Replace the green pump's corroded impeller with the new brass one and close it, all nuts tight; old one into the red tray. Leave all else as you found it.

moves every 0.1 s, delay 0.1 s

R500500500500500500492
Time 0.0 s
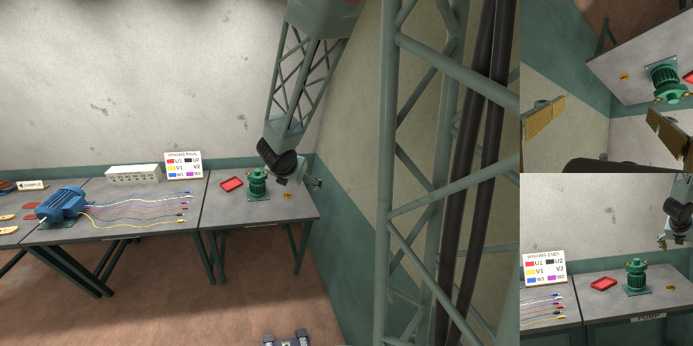C535 R540619399535574557415499553176e530452298

R498500504502504502500
R495500510504512506479
R491501517506519510500
R489501521508524513488
R488501523510526514500
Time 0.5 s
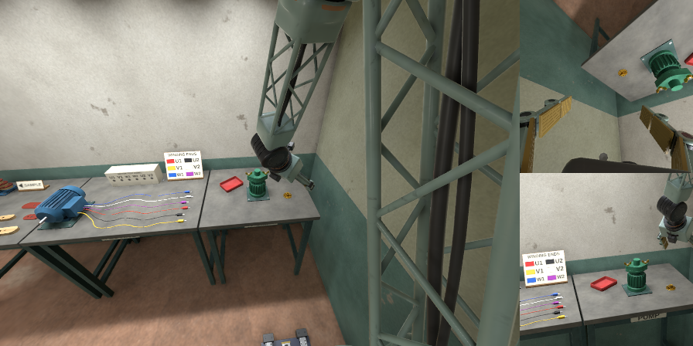C535 R538619404538574555429486569152e527453302

R488501523511527514484
R488502522511527515500
R489502523511526514485
R490502523511526514500
R489502523511526514486
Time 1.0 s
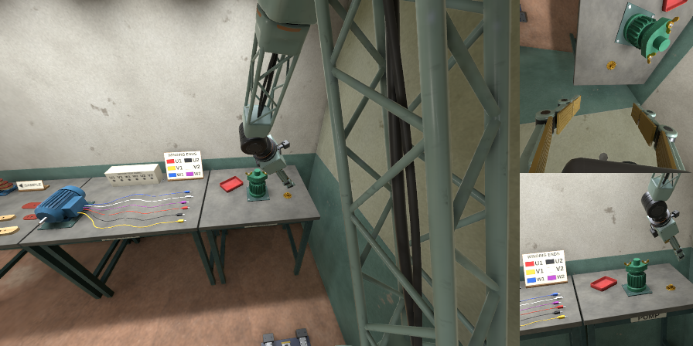C535 R532620417545576547480457588118e521459312

R489503522510526514500
R489504522510526514485
R490504522510527514500
R491504522510527514485
R491505521510527514500
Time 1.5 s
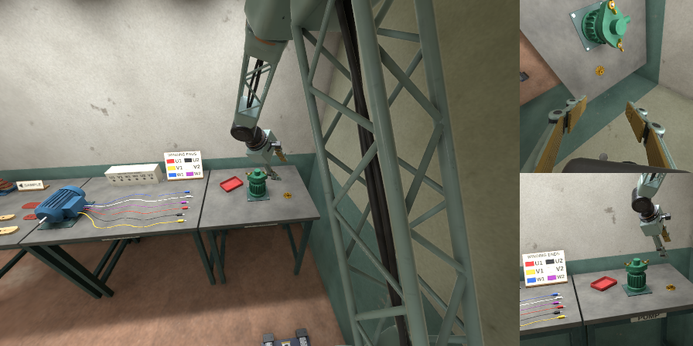C535 R526622427547580538532444577094e517466323

R491505521510527513486
R491506521509527513500
R491506521509527513486
R492507521508527513500
R491507521508527514486
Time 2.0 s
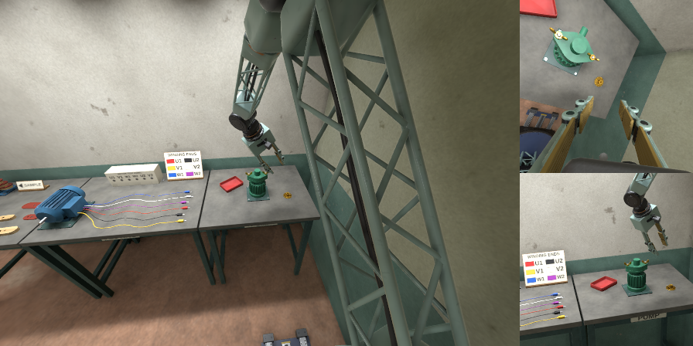C535 R521625440544586526580450532059e515473334

R492509521507528514500
R492509520507529513486
R493510520506529513500
R493510519505528513490
R493510519505528514500
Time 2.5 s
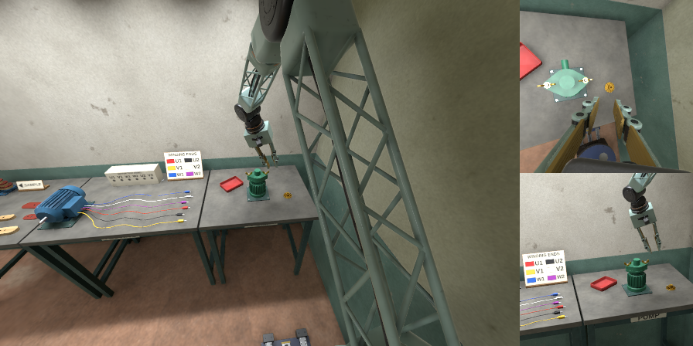C535 R517630451533593515593471476033e517482346

R493511519504529514500
R494512519503529513500
R494514519502529513500
R494514518501529513500
R495514517500529513500
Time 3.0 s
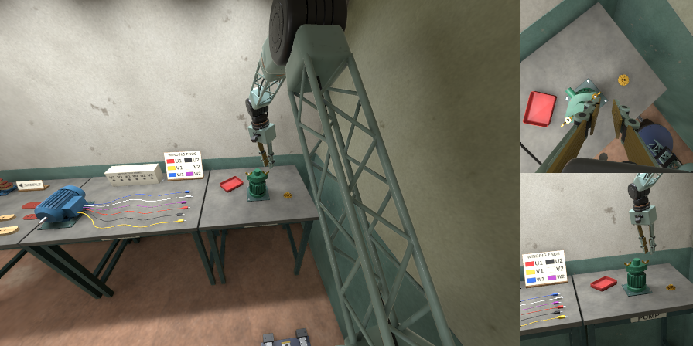C535 R513636460519598506573490432030e522491357

R496514516499527512500
R497513513499523511500
R498509508500515508500
hold
hold
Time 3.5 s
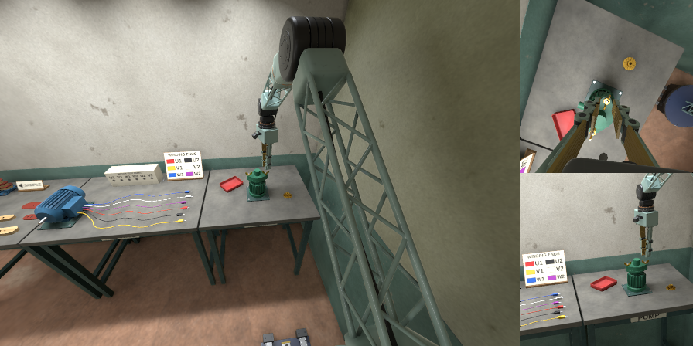C535 R511642468501600499536499407030e528501367

hold
R500501500500500500500
R499505498
R498510497
R498518497
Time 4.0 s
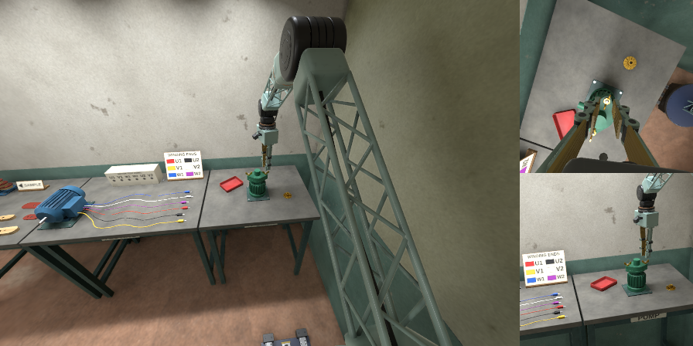C535 R511644467500600500535500406030e528500367

R499524499500501500500
R500521499
R500513500
R500504500
hold
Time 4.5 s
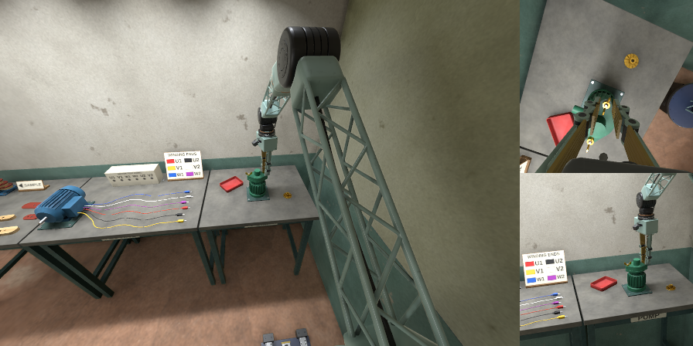C535 R510653467500600500535499406030e527504370

hold
R500500500500500500470
R500500500
hold
hold
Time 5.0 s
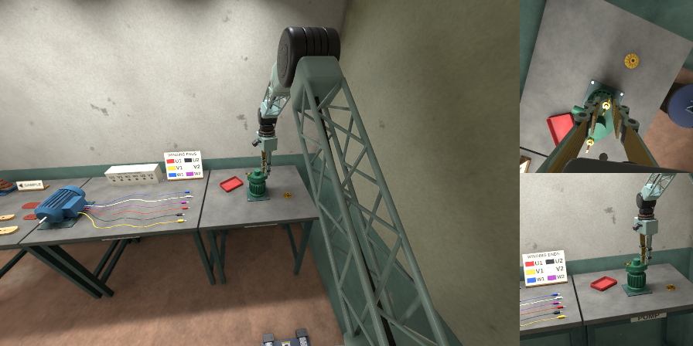C535 R510653467500600500535499406023e527504370

hold
hold
hold
hold
hold
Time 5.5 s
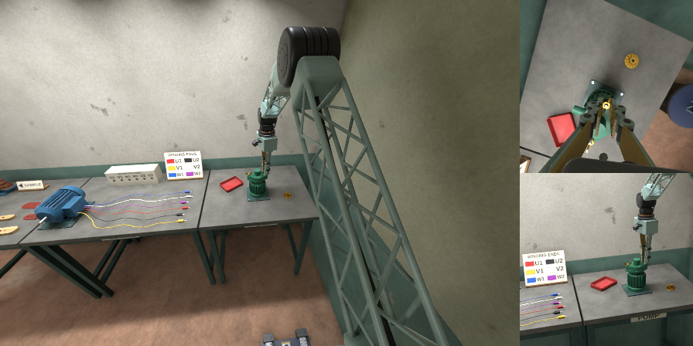C535 R510653467500600500535500406015e527504370

hold
R500500500500485500500
R500500500500471500500
R500500500500466500500
R500500500500465500500
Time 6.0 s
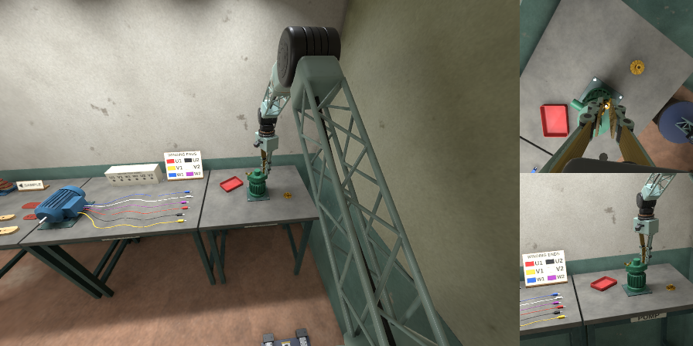C535 R510653467500600500559500420015e527504369

R500500500500465500500
R500500500500466500500
R500500500500466500500
R500500500500466500500
R500500500500465500500
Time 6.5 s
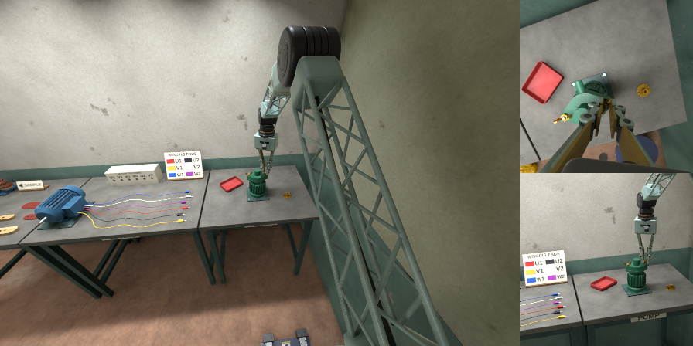C535 R510653467500600500596500473015e527504369

R500500500500468500510
R500500500500480500507
hold
hold
hold
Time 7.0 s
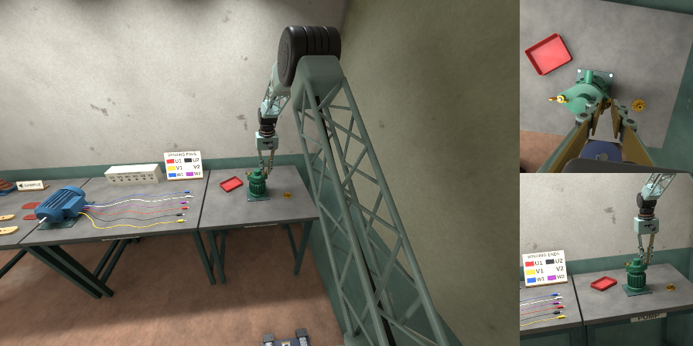C535 R510653467500600500599500511025e527504369

hold
hold
hold
hold
hold
R504499487499500507500
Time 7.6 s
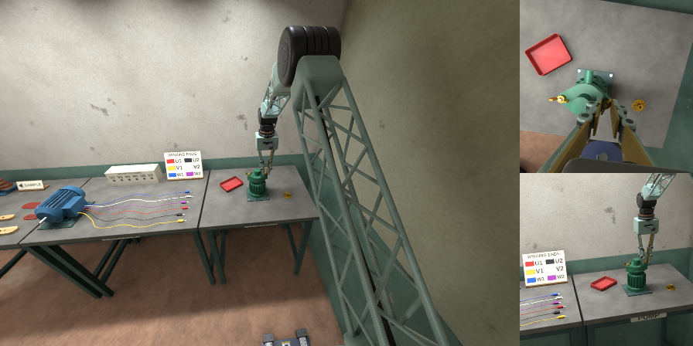C535 R510653467500600500599500510022e527504369

R510498476498500514522
R523498480498500517500
R529502492498500516500
R529503505498500511500
R522501514
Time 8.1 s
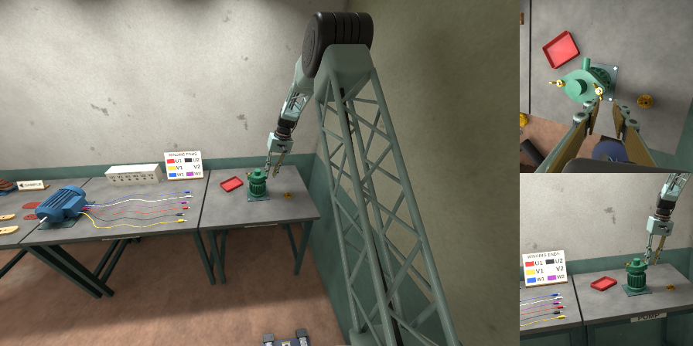C535 R519653460477597499597523510039e541499367

R510501524
R502501530
R494501532
R486501526
R477500512
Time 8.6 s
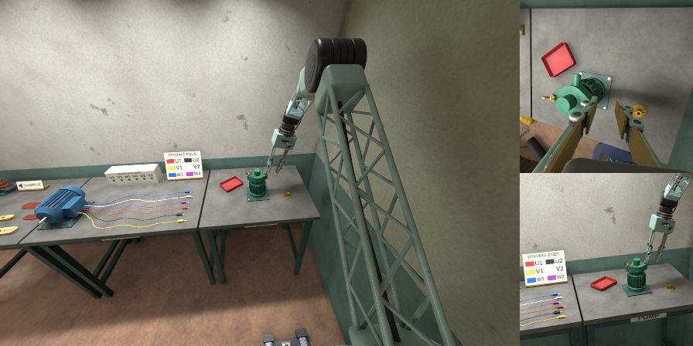C536 R522653472475597496596525510044e546509375

R471501499
R480500484
R493501472
R503500465
R507501459
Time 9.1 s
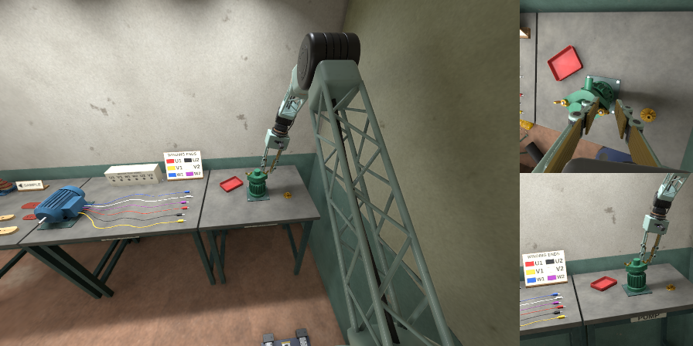C536 R513653469476597499597524510044e540506373

R515499476
R521500489
R523500502
R520501513
R511501525
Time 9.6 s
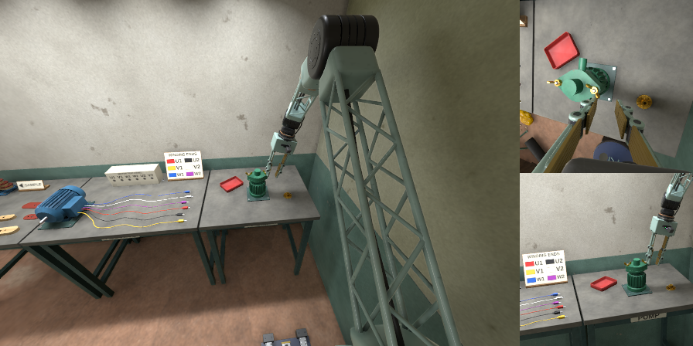C535 R522653462475597498596525510044e545500368

R501501531
R493501531
R487501526
R477501513
R471501499
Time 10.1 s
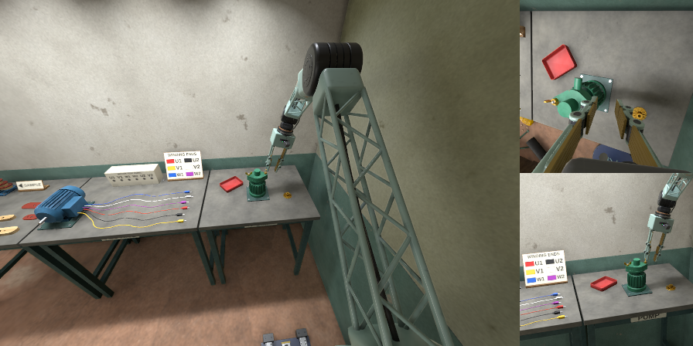C535 R520653476476597496596525510044e545511376

R480500483
R494500472
R502499466
R506499465
R514500476
